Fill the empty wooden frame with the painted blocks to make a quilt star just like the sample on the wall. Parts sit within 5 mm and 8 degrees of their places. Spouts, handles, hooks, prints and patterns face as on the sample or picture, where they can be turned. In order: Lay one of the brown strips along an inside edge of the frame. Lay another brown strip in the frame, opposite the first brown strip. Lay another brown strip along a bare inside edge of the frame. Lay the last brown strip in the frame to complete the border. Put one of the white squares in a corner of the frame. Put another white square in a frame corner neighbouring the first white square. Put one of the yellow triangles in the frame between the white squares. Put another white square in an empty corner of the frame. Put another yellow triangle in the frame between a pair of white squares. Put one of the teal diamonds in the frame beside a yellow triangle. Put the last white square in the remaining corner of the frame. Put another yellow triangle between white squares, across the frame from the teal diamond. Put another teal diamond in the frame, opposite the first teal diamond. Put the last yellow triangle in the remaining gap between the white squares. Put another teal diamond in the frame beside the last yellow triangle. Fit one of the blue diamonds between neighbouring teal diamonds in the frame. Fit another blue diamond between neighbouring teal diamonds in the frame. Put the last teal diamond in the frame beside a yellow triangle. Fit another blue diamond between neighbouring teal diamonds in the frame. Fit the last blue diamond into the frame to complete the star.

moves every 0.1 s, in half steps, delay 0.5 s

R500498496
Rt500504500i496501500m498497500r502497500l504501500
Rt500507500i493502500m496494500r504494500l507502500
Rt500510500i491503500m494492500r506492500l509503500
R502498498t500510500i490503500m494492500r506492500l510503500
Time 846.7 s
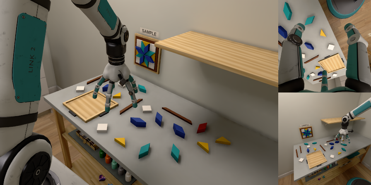C531 R481611430500600500419500559158t500410647i585472647m553573647r447573647l415472647e457491349

Rt500509500i490503500m494492500r506492500l510503500
Rt500506500i490504500m494491500r506491500l510504500
Rt500505500i490504500m494491500r506491500l510504500
Rt500505500i490504500m494491500r506491500l510504500
Rt500507500i490503500m493491500r507491500l510503500
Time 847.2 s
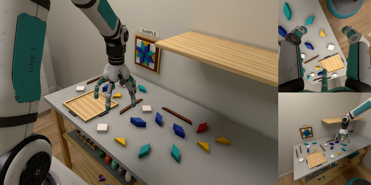C531 R482611430500600500419500559143t500421647i575475647m547564647r453564647l425475647e457491349

Rt500507500i489503500m493491500r507491500l511503500
Rt500508500i489503500m493491500r507491500l511503500
Rt500508500i489503500m493491500r507491500l511503500
Rt500509500i489504500m493491500r507491500l511504500
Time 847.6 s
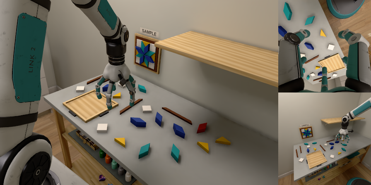C531 R482611430500600500419500559121t500429647i564480647m540554647r460554647l436480647e457492350

Rt500509500i489504500m493491500r507491500l511504500
Rt500509500i489504500m493490500r507490500l511504500
Rt500510500i489504500m493490500r507490500l511504500
Rt500510500i494502500m497495500r503495500l506502500
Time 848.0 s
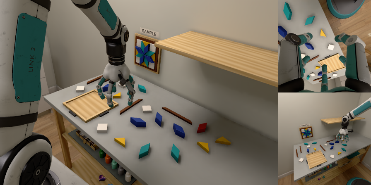C531 R482611430500600500419500559100t500437647i553483647m533545647r467545647l447483647e457491350

Rt500511500i495501500m497496500r503496500l505501500
Rt500511500
Rt500506500
Rt500502499i498501499m499499499r501499499l502501499
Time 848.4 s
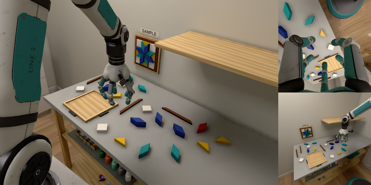C531 R482611430500600500419500559071t500449647i538488647m523533647r477533647l462488647e457491350

Rt500503500i500500499l500500499
hold
Ri501500500l499500500
hold
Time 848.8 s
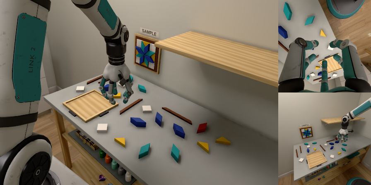C531 R482611430500600500419500559057t500462647i534489647m521529647r479529647l466489647e457491350

hold
hold
hold
R500496496
R500496494
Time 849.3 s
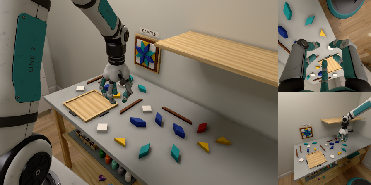C531 R482611430500600500419500559054t500465647i534489646m520528646r480528646l466489646e457491350

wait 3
B502504499
B506513498
B511526496
B516538494
B520547493
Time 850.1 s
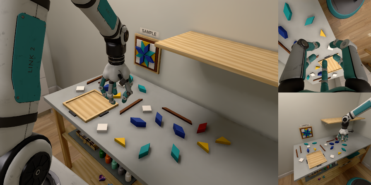C531 R482611430500600500419500559054t500465647i534489646m520528646r480528646l466489646e457491349

B523553492
B525557491
B525557491
B523553491
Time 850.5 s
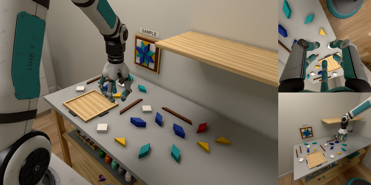C531 R479611436500600500420500559054t500465647i534489646m520528646r480528646l466489646e452491358

B520546492
B517537494
B512526496
B506514498
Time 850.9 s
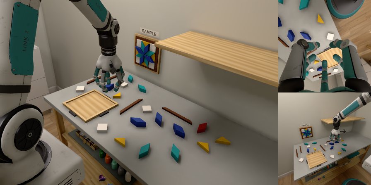C531 R469611457500600500421500561054t500465647i534489646m520528646r480528646l466489646e440491380

B502507499
B504512498
B510525496
B515539494
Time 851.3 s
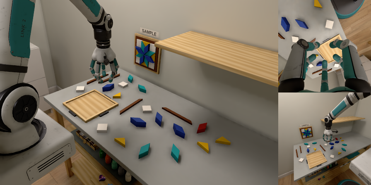C531 R462611474500600500422500563054t500465647i534489646m520528646r480528646l466489646e433491395

B519549493
B522556492
B523558491
B522557491
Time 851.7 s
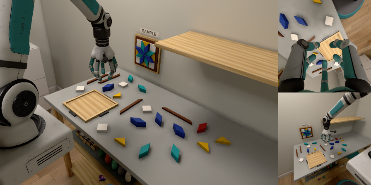C531 R461610477500600500423500564054t500465647i534489646m520528646r480528646l466489646e430491401

B521553492
B518546493
B515537494
B510525496
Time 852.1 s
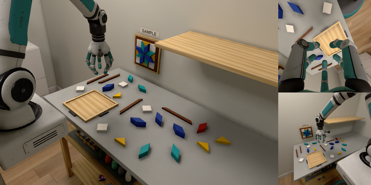C531 R452611498500600500424500565054t500465647i534489646m520528646r480528646l466489646e419491422

B505513498
hold
hold
hold
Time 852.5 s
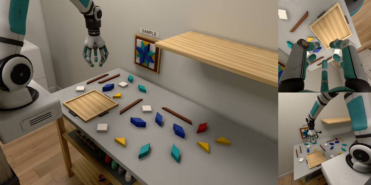C531 R444611517500600499426500567054t500465647i534489646m520528646r480528646l466489646e410491440

hold
hold
hold
hold
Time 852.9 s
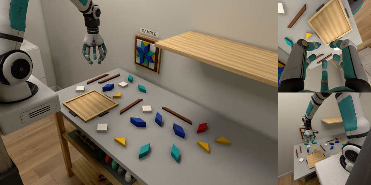C531 R443611521500600500426500567054t500465647i534489646m520528646r480528646l466489646e409491443

hold
R500500496
R500508498e500510502
R500520498e500524502
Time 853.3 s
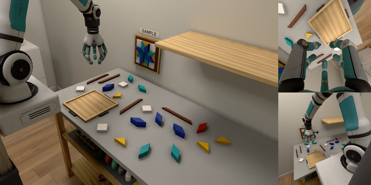C531 R442611521500600500426500567054t500465647i534489646m520528646r480528646l466489646e409491444

R500534498e500536500
R500546496e502544504
R500552496e502546506
R500546496e502544504
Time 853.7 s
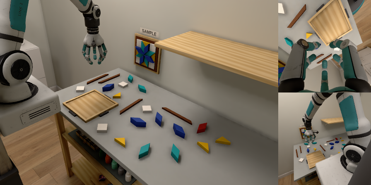C531 R442612521500600500426500567054t500465647i534489646m520528646r480528646l466489646e409492444

R500540498e500542500
R500536498e500542500
R500538498e500542500
R500540496e500542500
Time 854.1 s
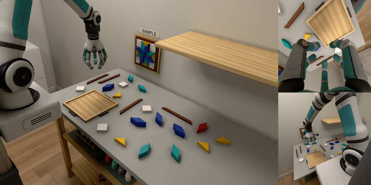C531 R442622521500600500426500567054t500465647i534489646m520528646r480528646l466489646e409501445

R500538496e500542500
R502536498e500542500
R502538498e500542500
R500540496e500542500
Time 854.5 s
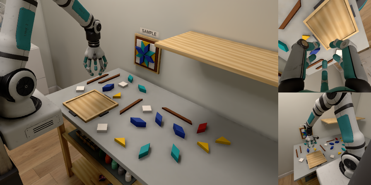C531 R442631521500600500426500567054t500465647i534489646m520528646r480528646l466489646e409510445

R500532496e498540496
R500516498e498528496
hold
hold
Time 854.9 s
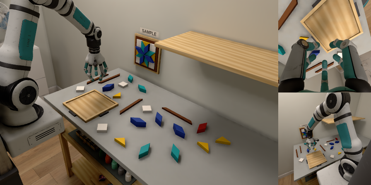C531 R442639521500600500426500567054t500465647i534489646m520528646r480528646l466489646e409519444

hold
hold
hold
R516500491
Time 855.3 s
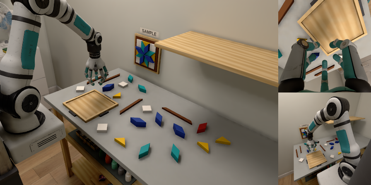C531 R442644521500600500426500567054t500465647i534489646m520528646r480528646l466489646e409524444

R537500484500498500500
R567498475
R589498468500498500500
R603498464500496500500
R607498464
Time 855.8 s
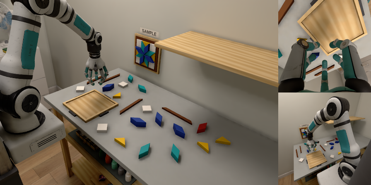C531 R443644521500600500426500567054t500465647i534489646m520528646r480528646l466489646e409524444

R606502462500496498500
R605506464
R599520466500496500500
R591538468
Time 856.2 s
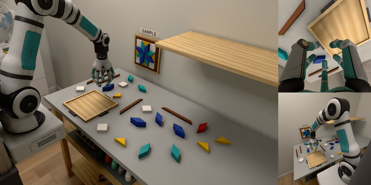C531 R458644516500600500425500566054t500465647i534489646m520528646r480528646l466489646e416526443

R573558473502498498500
R551570480
R528572489
R512564494
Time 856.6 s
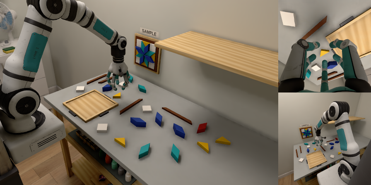C531 R481645509500600500423500564054t500465647i534489646m520528646r480528646l466489646e426529444

R504546496
R502528498
R500512498
R498502498500500500500
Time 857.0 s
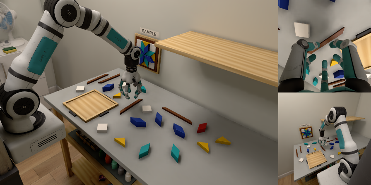C531 R495658504500600500422499563054t500465647i534489646m520528646r480528646l466489646e436537448

hold
R500498498
hold
hold
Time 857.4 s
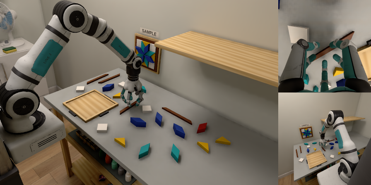C531 R496667504500600500422500563054t500465647i534489646m520528646r480528646l466489646e438540450

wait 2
R498504498
R496512498500502500500
R496520498
R498522496
R500520496
R500512498
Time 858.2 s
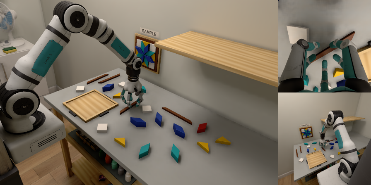C531 R496668504500600500422500563054t500465647i534489646m520528646r480528646l466489646e438540450

R500506498
hold
hold
Rt500502499i499500500m500499500r500499500l501500500
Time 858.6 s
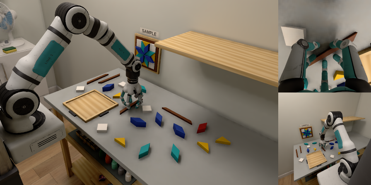C531 R495672504500600500423500564054t500465647i534489646m520528646r480528646l466489646e440542452

Rt500506499i496501500m498497500r502497500l504501500
Rt500509500i492502500m496494500r504494500l508502500
Rt500510500i490503500m494492500r506492500l510503500
Rt500501499i497501499m498498499r502498499l503501499
Rt500503498i495502498m497496498r503496498l505502498
R500498498t500502499i496502498m497496498r503496498l504502498
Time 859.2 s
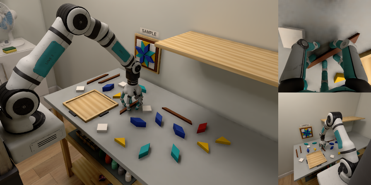C531 R495673504500600500423500564053t500466646i534489646m520528646r480528646l466489646e440542452

R500486498i496502499
R494472496
R469462487500502500500t500501500
R445462476
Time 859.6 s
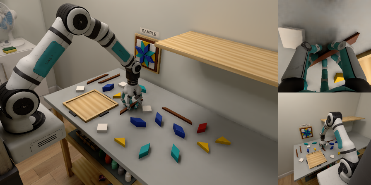C531 R495673504500600500423500564039t500474646i527491646m516523646r484523646l473491646e440542452

R425474469500502500500
R412490464500504500500
R406498462
R406498462500502500500
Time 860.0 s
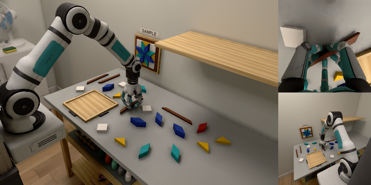C531 R494670503500600500423500564034t500477645i524491645m515521645r485521645l476491645e437539450

R412498464500504502500
R418498465
R433498471500502502500
R447500478500502500500
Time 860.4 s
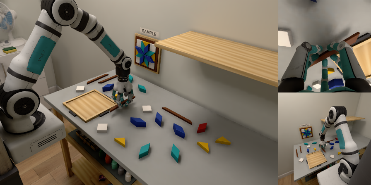C531 R478666497501600500425500566034t500477645i524491645m515521645r485521645l476491645e426530444

R467504485
R486506493
hold
R500502498
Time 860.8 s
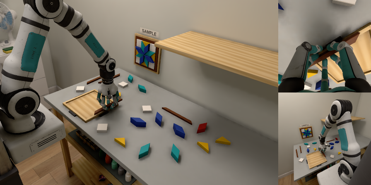C531 R459666489500600500426500567034t500477645i524491645m515521645r485521645l476491645e417524438

hold
hold
hold
hold
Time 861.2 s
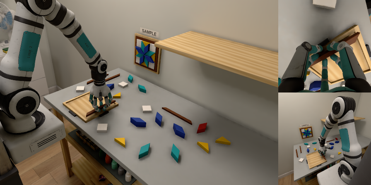C531 R453667487500600500427500568034t500477645i524491645m515521645r485521645l476491645e416523438

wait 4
R498498500
R496498504
R496500504
R498502500
R500506498496500496500
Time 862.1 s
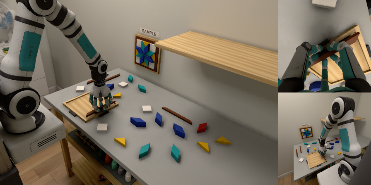C531 R453667487500600500426500568034t500477645i524491645m515521645r485521645l476491645e416524438

R498508498492500492500
R498508500492500488500
R498504500492500490500
R498502498494500494500
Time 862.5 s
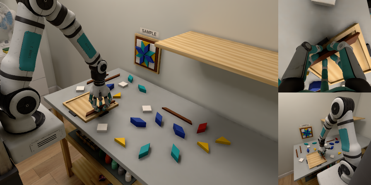C531 R453668488500600500426500568034t500477645i524491645m515521645r485521645l476491645e416524439

hold
hold
hold
hold
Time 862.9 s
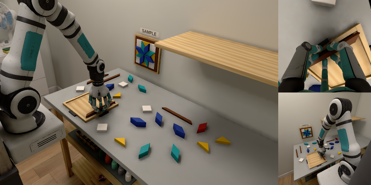C531 R453669488506600495427508568034t500477645i524491645m515521645r485521645l476491645e415525441

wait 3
Rt500498501i500502500m500499500r500499500l500502500
Rt500494501i504500501m502502501r498502501l496500501
Rt500491501i507499501m504505501r496505501l493499501
Rt500492501i507499501m504505501r496505501l493499501
Ri505499501l495499501
hold
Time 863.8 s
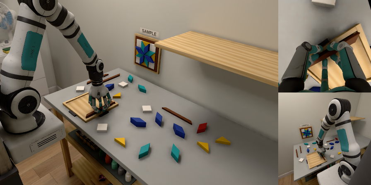C531 R452670488508599492427511567034t500477645i524491645m515521645r485521645l476491645e415525442

R506498494
R509498488i502500500
R509498488
R508498490i501500500
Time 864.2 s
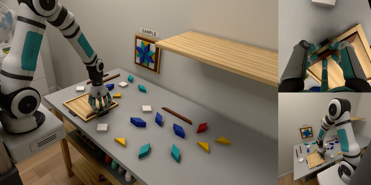C531 R452669488508599492427511567047t500468647i530490646m518526647r482526647l470490646e415525442

R502498496
R498496500i499500500
R496486502
R496472502t500499500i499500500r499500500
